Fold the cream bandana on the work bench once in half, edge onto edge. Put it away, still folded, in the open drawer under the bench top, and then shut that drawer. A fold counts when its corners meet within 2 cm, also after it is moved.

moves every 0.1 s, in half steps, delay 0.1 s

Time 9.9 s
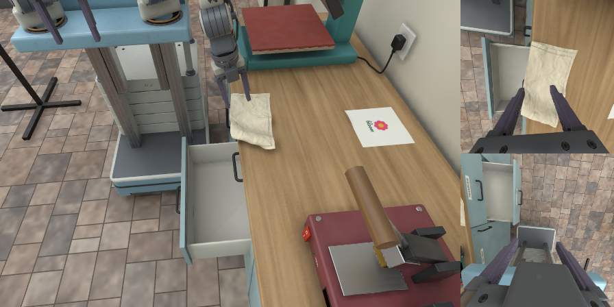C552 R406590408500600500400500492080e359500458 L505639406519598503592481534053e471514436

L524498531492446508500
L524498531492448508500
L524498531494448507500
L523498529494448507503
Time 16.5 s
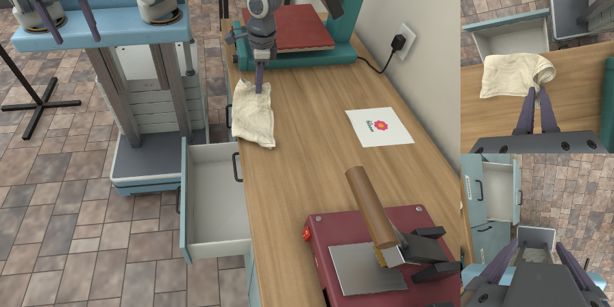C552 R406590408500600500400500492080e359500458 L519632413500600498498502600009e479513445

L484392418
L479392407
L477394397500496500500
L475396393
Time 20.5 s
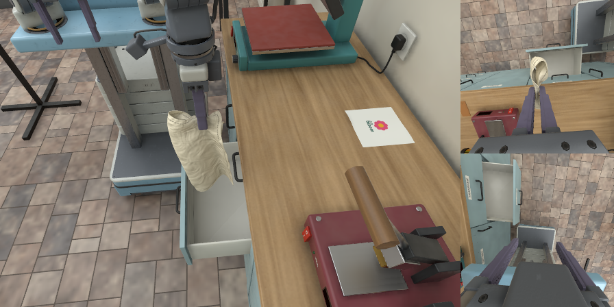C552 R406590408500600500400500492080e359500458 L486597342500600500491500600009e463531412

hold
hold
L500508500
L500546500
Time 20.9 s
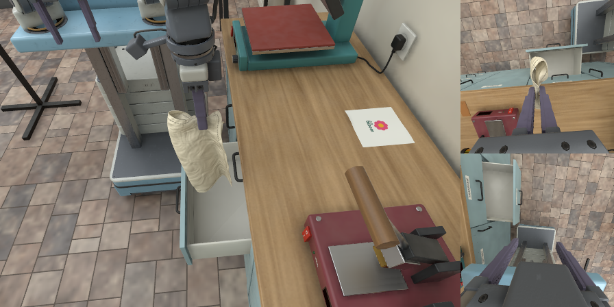C552 R406590408500600500400500492080e359500458 L486597342500600500491500600009e463531412

L499590498
L499628498
L499646498
L499652498500500500500
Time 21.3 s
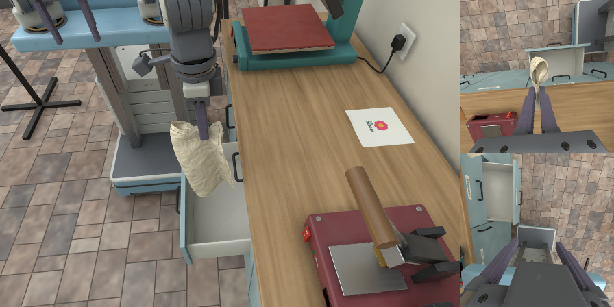C552 R406590408500600500400500492080e359500458 L486610342500600500491500600009e464534410

L499656498
L501656497
L499656498
L501654497
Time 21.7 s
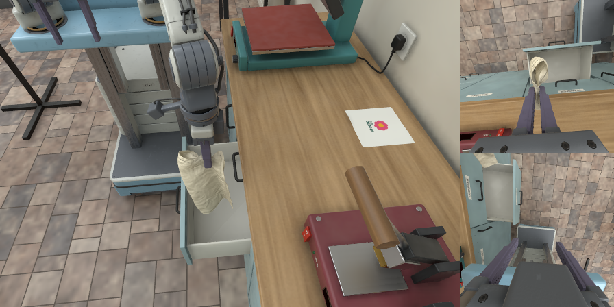C552 R406590408500600500400500492080e359500458 L486633341500600500491500600009e465542405

L499654498
L499654498
L499656498
L499656503
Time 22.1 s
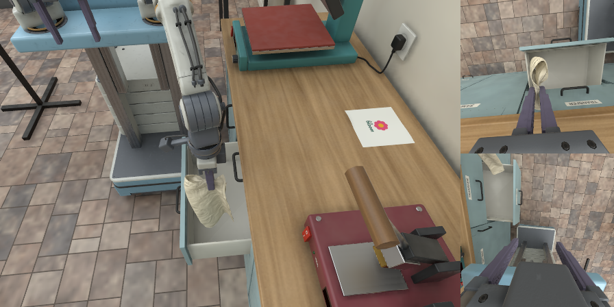C552 R406590408500600500400500492080e359500458 L486657341500600500491500600009e467556400

L500654509
L497644529
L496630552
L492614577
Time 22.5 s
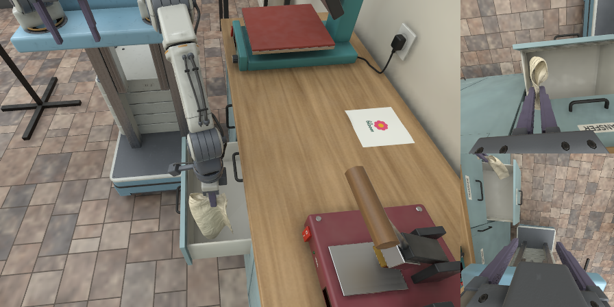C552 R406590408500600500400500492080e359500458 L485680343500600500491500600009e469570396

L491598595
L491590604
L490590607
L491594604
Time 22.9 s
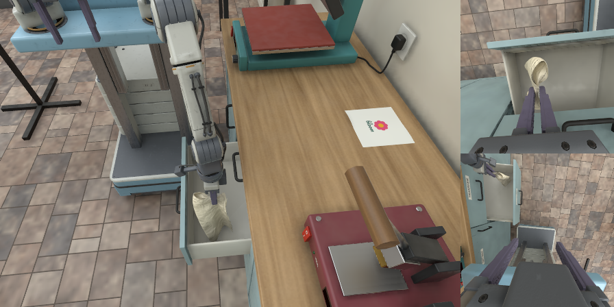C552 R406590408500600500400500492080e359500458 L484696357500600500491500600009e471572397

L491598600
L491600595
L492602593
L492604593
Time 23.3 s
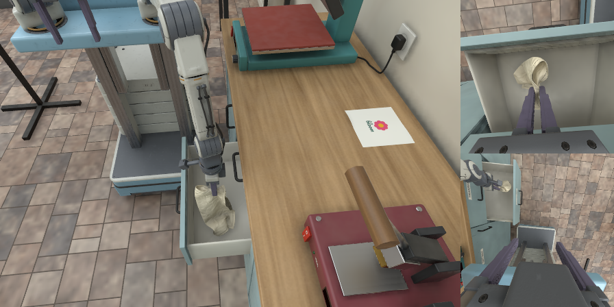C552 R406590408500600500400500492080e359500458 L483711372500600500491500600009e473580397

L494604592
L492604593
L492602593
L493590586
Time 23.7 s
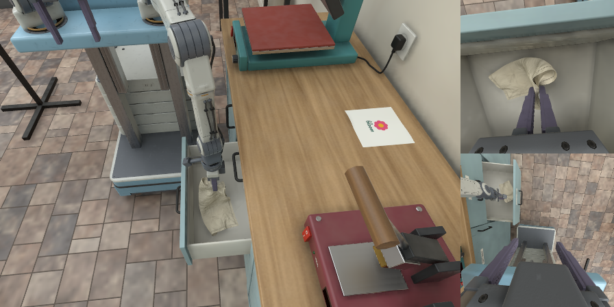C552 R406590408500600500400500492080e359500458 L482726386500600500491500600009e476592399

L494576577
L495562570
L497552564
L498538546
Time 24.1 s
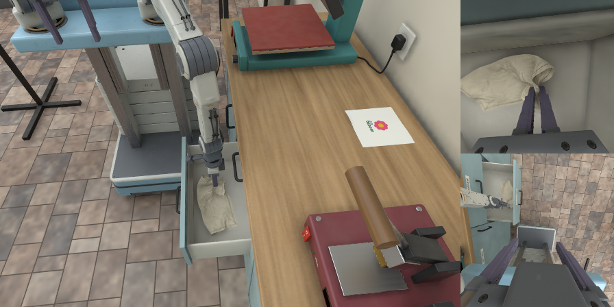C552 R406590408500600500400500492080e359500458 L481738397500600500491500600009e479602402

hold
L500508511
hold
hold
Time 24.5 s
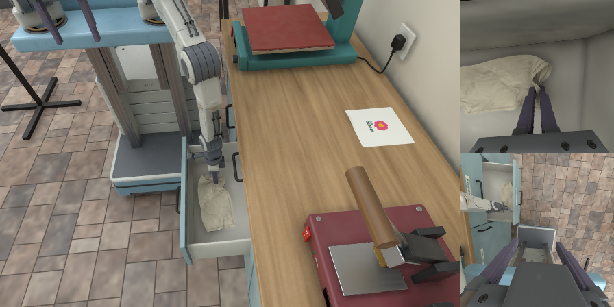C552 R406590408500600500400500492080e359500458 L481742402500600500491500600009e480605404

hold
L500500504500500500515
L500498511
L501500532
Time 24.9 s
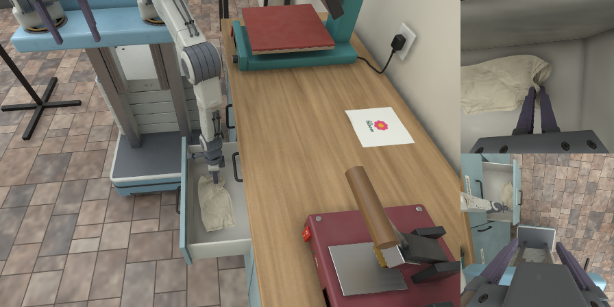C552 R406590408500600500400500492080e359500458 L481742402500600500491500600024e480605404

L501500552
L497488558
L494468553
L493438529
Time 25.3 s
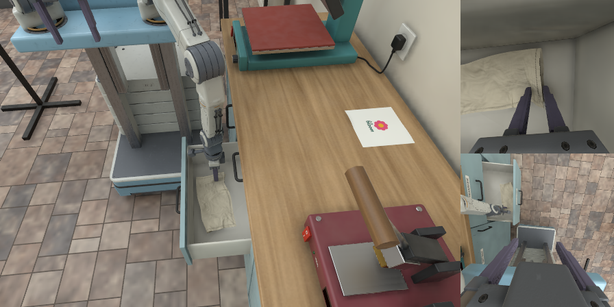C552 R406590408500600500400500492080e359500458 L481741409500600500491500600024e483604405

L491414510
L485394496
L480380489
L476372489
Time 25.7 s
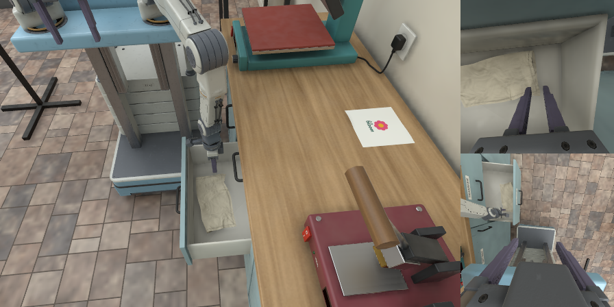C552 R406590408500600500400500492080e359500458 L479729411500600500491500600024e484590402

L471368489
L469368489
L470374491
L478406494
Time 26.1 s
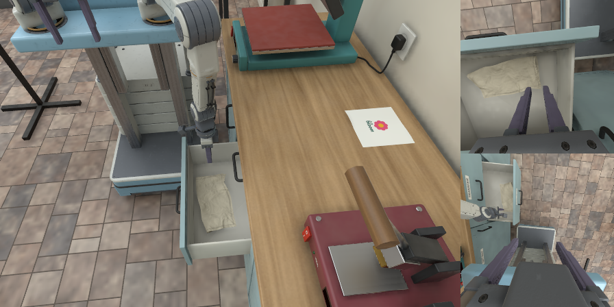C552 R406590408500600500400500492080e359500458 L475709409500600500491500600024e479570400

hold
hold
hold
hold
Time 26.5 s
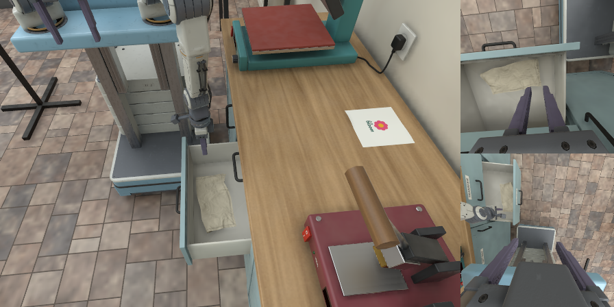C552 R406590408500600500400500492080e359500458 L473700409500600500491500600024e476563401

hold
L506504454493494499500
L513508409487488499500
L518510370480482498500
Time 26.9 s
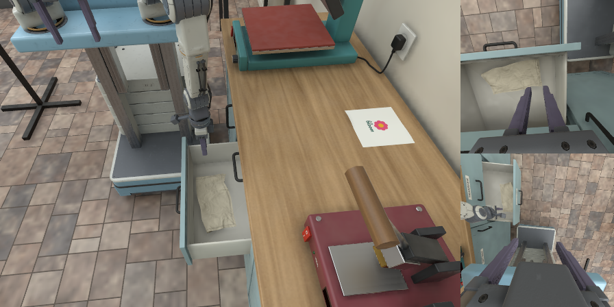C552 R406590408500600500400500492080e359500458 L474700404501600497489503599024e476563400

L520512354478478499500
L520512350477476497500
L519512348477476497500
L519512348477478497500
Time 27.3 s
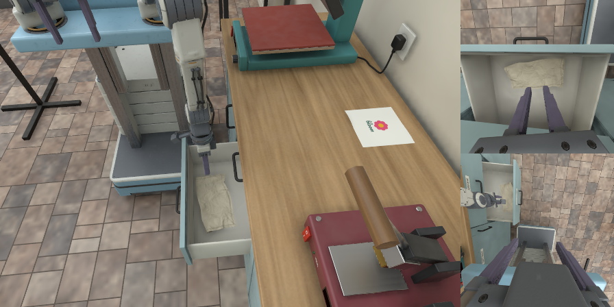C552 R406590408500600500400500492080e359500458 L477702382503599486477514596024e472566398

L521510347475478498500
L521512347475478498500
L521510347475478498500
L521510347475478498500
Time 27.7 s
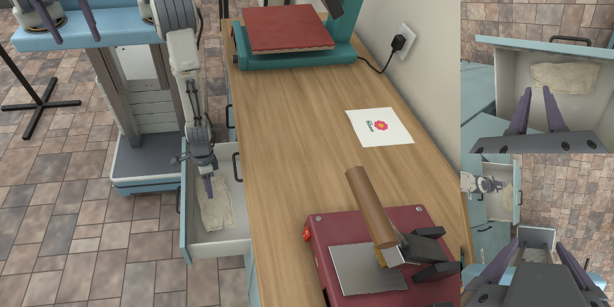C552 R406590408500600500400500492080e359500458 L480704359506597475467526591024e469572396

L522510349475478498500
L523510353477478497500
L521510356477478497500
L521510358477478497500
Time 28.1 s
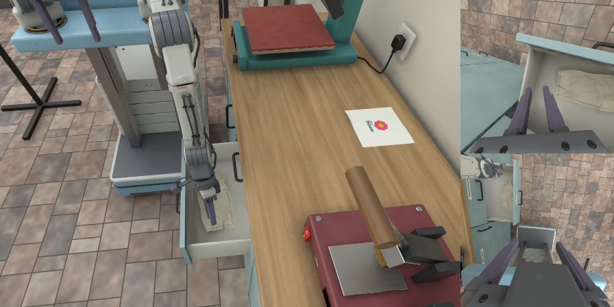C552 R406590408500600500400500492080e359500458 L483706336511593465457536583024e466583395

L522510360477478497500
L519506387481482497500
L512502427
hold
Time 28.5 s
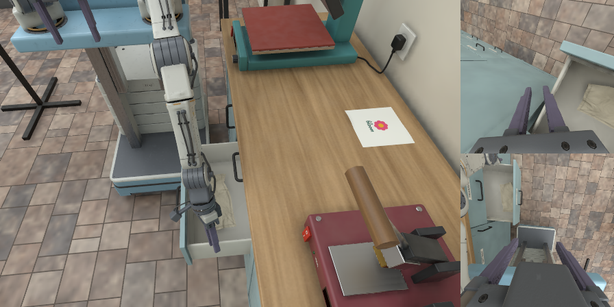C552 R406590408500600500400500492080e359500458 L485707318516589457450545574024e463598396

hold
hold
hold
L496500521501488508500
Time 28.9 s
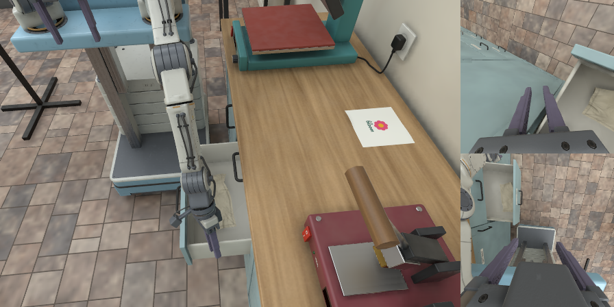C552 R406590408500600500400500492080e359500458 L486707317516588456449546573024e463600396

L490500543503476518500
L487500560506464524500
L486502567506458528503
L487504566505456526500
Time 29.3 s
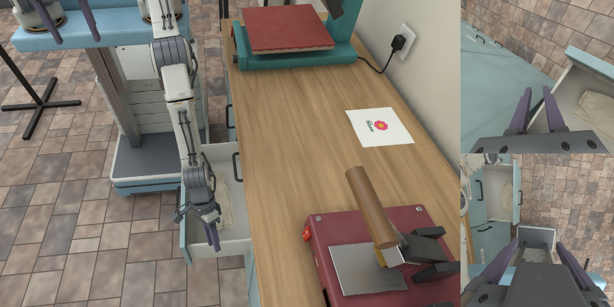C552 R406590408500600500400500492080e359500458 L484707324513591460435538565027e464593395

L489508566505454526500
L492510562504454524500
L493514560503452523500
L497518558501452522500
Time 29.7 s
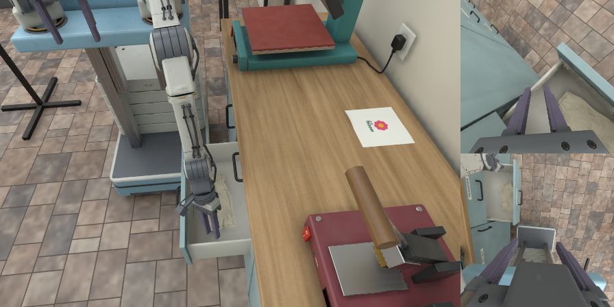C552 R406590408500600500400500492080e359500458 L483709333510593465417527548027e466588395

L500520555500452520503
L503524553499452518500
L506526550498450516500
L510528548498450516500
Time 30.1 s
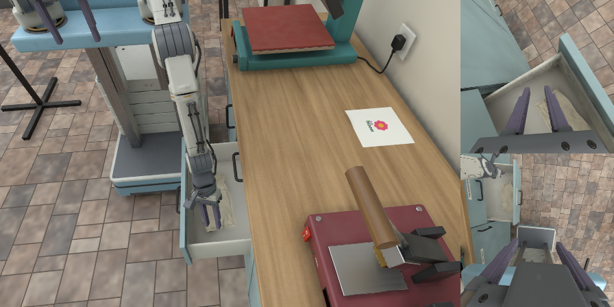C552 R406590408500600500400500492080e359500458 L483712341510594467405519525030e467587395

L513532545497450514500
L516534543497450512500
L519536540497448512500
L523540538496448511500
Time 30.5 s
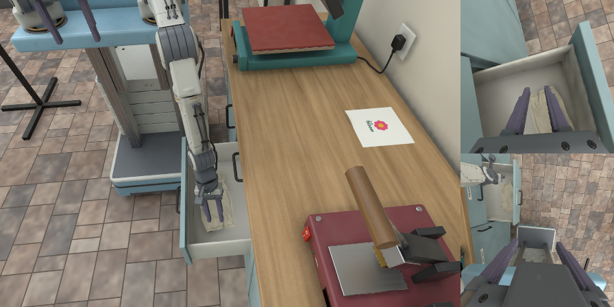C552 R406590408500600500400500492080e359500458 L485717348512594468401512498030e469589396

L524542535495448509503
L525546533492448508500
L528548529492448506500
L532552528490448507500
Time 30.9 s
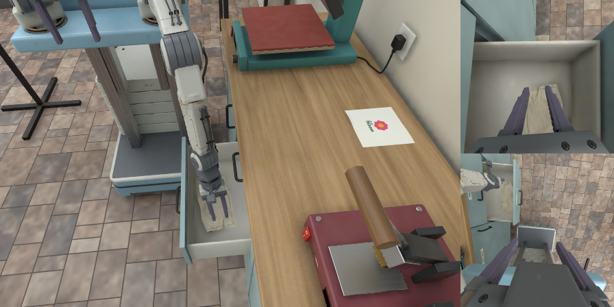C552 R406590408500600500400500492080e359500458 L489724353516594469405506471033e470595397

L536554524489448505500
L538556523488448503500
L538556518487450501500
L528542514489464500500
